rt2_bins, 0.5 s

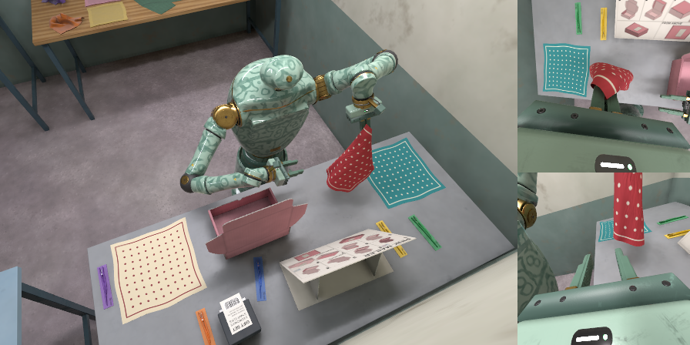R 426 -34 992, -1 98 -22, 100 1 0, 41. L 506 173 1202, 37 15 -92, -16 -96 -22, 2. Base. Camera 1017 -471 2039, -50 22 -84, 39 92 1

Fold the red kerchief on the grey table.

0 127 128 129 131 128 128 160 129 128 126 127 129 140 254 128 128 128
